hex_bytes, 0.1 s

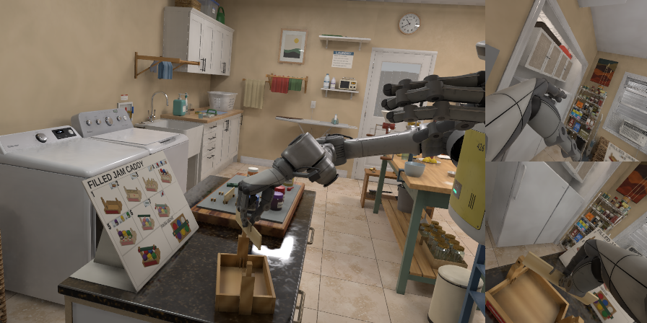R 45 356 846, -16 99 -4, -94 -16 -30, 0, tips 18 44 133, 18 57 135, 7 49 68, -11 46 60. L 220 31 467, -76 34 56, 65 40 65, 104, tips 9 10 133, 25 -112 135, 6 -113 135, -11 -113 131. Base. Camera 1465, 2 23 97, 100 -9 0

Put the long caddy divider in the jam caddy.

81180281A7F38097FFFF4800800800800800800800800800800800800800800800800800800000800800800800800800800800800800800800800800800
